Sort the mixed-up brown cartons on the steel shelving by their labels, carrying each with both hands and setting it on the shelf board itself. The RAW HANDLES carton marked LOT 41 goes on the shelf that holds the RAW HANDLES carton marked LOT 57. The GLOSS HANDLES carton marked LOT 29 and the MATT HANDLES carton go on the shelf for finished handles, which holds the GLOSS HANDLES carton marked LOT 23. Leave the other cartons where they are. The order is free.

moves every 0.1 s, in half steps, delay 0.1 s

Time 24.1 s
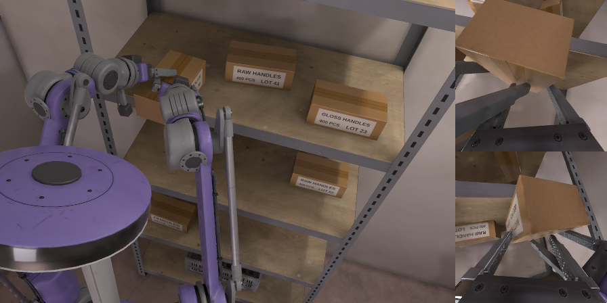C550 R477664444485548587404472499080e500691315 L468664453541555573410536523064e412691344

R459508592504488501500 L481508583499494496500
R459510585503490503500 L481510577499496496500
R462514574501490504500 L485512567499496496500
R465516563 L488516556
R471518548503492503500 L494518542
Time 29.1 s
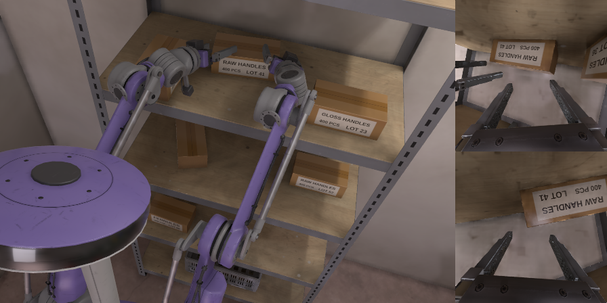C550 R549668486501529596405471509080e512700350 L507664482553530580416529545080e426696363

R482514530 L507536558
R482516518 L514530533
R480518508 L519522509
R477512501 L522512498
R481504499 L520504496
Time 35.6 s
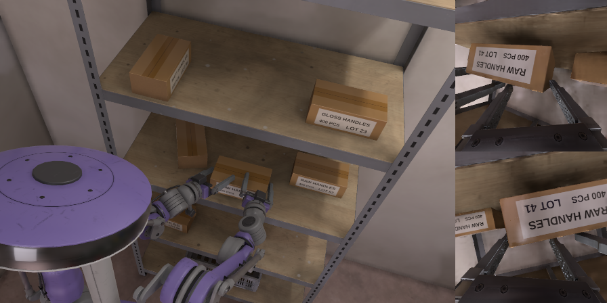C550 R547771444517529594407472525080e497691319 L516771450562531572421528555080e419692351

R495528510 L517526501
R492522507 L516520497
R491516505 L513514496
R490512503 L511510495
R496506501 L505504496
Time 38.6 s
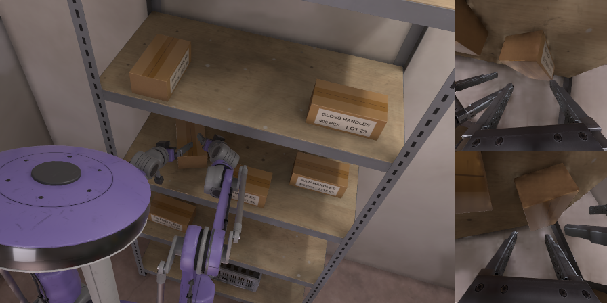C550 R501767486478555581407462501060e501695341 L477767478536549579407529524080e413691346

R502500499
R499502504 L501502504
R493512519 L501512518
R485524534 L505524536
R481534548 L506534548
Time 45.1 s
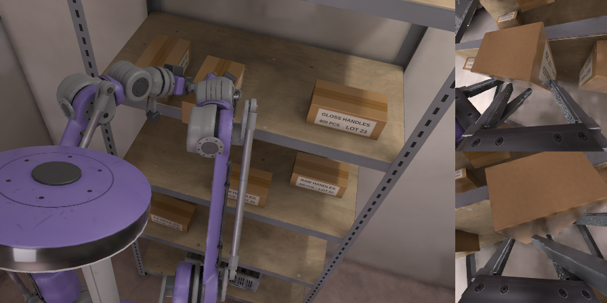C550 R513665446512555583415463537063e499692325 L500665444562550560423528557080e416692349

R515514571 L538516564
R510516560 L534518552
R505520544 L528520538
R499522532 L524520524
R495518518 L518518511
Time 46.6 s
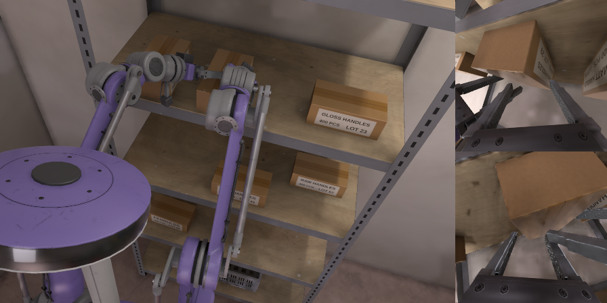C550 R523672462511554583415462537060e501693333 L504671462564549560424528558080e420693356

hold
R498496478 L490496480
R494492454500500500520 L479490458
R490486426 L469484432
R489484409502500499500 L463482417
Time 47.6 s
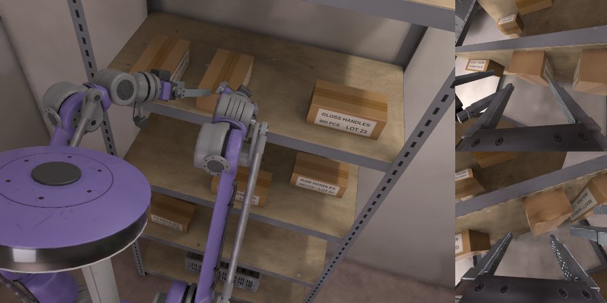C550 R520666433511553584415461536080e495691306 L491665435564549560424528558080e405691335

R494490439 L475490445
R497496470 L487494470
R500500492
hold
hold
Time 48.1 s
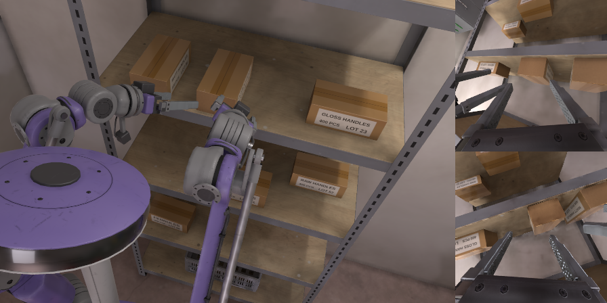C550 R518664419512552585415461536080e492693297 L485663423564549560424528558080e398692329

hold
hold
hold
hold
L500500500
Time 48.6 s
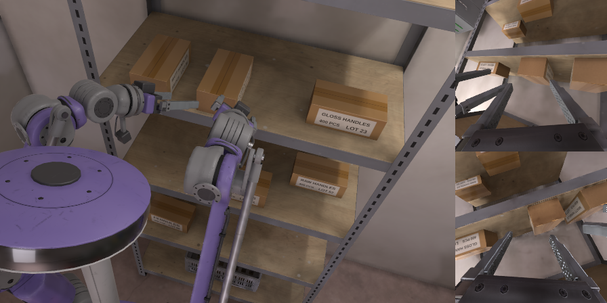C550 R518664419512552584415461536080e492693297 L485663423564549559424528558080e398692329

hold
hold
hold
hold
hold
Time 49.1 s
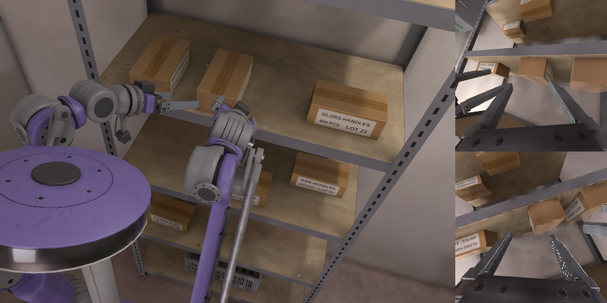C550 R518664419512552584415461536080e492693297 L485663423564549559424528558080e398692329

hold
hold
hold
hold
hold
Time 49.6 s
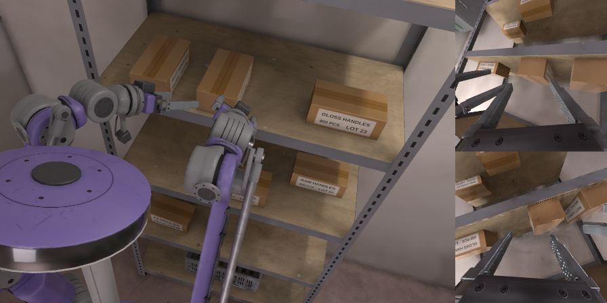C550 R518664419512552584415461536080e492693297 L485663423564549559424528558080e398692329

done
